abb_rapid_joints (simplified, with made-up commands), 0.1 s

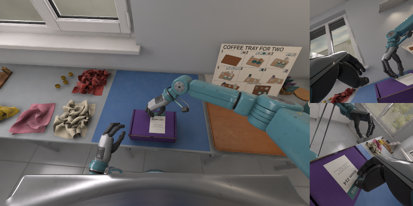R joints 59 23 -80 83 85 -53 -48, 419 -5 869, 0 1 -100, -11 99 1, 15, tips 15 32 123, 21 63 125, 5 63 125. L joints -21 40 -46 115 67 50 -37, 312 139 925, 79 -38 -48, -56 -13 -82, 18, tips 15 -30 125, 21 -63 125, 4 -63 125. Torso joints 383. Base. Head 0 56. Camera 115 0 1427, 56 0 -83, 0 -100 0
T_ROB_R: MoveAbsJ [58.7,22.8,-80.0,82.7,85.0,-53.3,-47.6], v10, fine, tool0;
T_ROB_R: g_MoveTo 15.2;
T_ROB_R: Set_thumb [15.0,32.5,123.3];
T_ROB_R: Set_index [21.4,62.7,125.0];
T_ROB_R: Set_middle [4.5,62.6,124.6];
T_ROB_L: MoveAbsJ [-21.1,40.2,-46.1,115.1,67.4,49.6,-37.1], v10, fine, tool0;
T_ROB_L: g_MoveTo 17.7;
T_ROB_L: Set_thumb [15.4,-30.2,124.6];
T_ROB_L: Set_index [21.0,-63.2,125.0];
T_ROB_L: Set_middle [3.6,-62.6,125.0];
Set_torso [383.3];
Set_base [0.0,0.0,0.0];
Set_head [0.0,56.2];

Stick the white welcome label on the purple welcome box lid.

T_ROB_R: MoveAbsJ [57.4,25.0,-81.2,89.1,81.2,-52.0,-42.5], v300, fine, tool0;
T_ROB_R: g_MoveTo 17.6;
T_ROB_R: Set_thumb [15.7,30.8,124.3];
T_ROB_R: Set_index [21.4,62.9,125.0];
T_ROB_R: Set_middle [4.5,63.0,125.0];
T_ROB_L: g_MoveTo 17.8;
T_ROB_L: Set_thumb [15.2,-30.3,124.6];
T_ROB_L: Set_index [20.4,-62.4,125.0];
T_ROB_L: Set_middle [3.7,-62.1,125.1];
Set_base [-0.1,0.1,0.0];
